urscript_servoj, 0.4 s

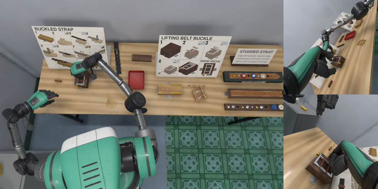R joints 90 0 -52 49 94 -75 -52, 605 132 97, -2 25 -97, -2 97 25, 0, tips 21 44 80, 17 48 125, 6 43 74, -10 40 66, -22 39 60. L joints 25 54 21 124 100 -78 -27, 460 249 175, 32 -31 -89, -46 77 -44, 15, tips 15 -25 125, 15 -67 125, 6 -44 75, -10 -40 66, -21 -40 60. Torso joints 168. Base. Camera 121 -187 1149, 28 -5 -96, -16 -99 1
servoj([1.5648, -0.0008, -0.9134, 0.8530, 1.6481, -1.3061, -0.9038]) # right
rq_move(255) # right
set_thumb([0.021, 0.044, 0.080]) # right
set_index([0.017, 0.048, 0.125]) # right
set_middle([0.006, 0.043, 0.074]) # right
set_ring([-0.010, 0.040, 0.066]) # right
set_little([-0.022, 0.039, 0.060]) # right
servoj([0.4441, 0.9403, 0.3712, 2.1566, 1.7377, -1.3662, -0.4780]) # left
rq_move(215) # left
set_thumb([0.015, -0.025, 0.125]) # left
set_index([0.015, -0.067, 0.125]) # left
set_middle([0.006, -0.044, 0.075]) # left
set_ring([-0.010, -0.040, 0.066]) # left
set_little([-0.021, -0.040, 0.060]) # left
set_torso([0.168])
set_base([0.000, 0.000, 0.0000])

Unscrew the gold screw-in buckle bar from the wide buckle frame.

set_middle([0.006, 0.043, 0.075]) # right
set_ring([-0.009, 0.040, 0.066]) # right
set_little([-0.022, 0.038, 0.060]) # right
servoj([0.6303, 0.9627, 0.0701, 2.1459, 1.6809, -1.3463, -0.8473]) # left
set_thumb([0.015, -0.026, 0.124]) # left
set_index([0.015, -0.068, 0.125]) # left
set_base([0.000, 0.000, 0.0003])
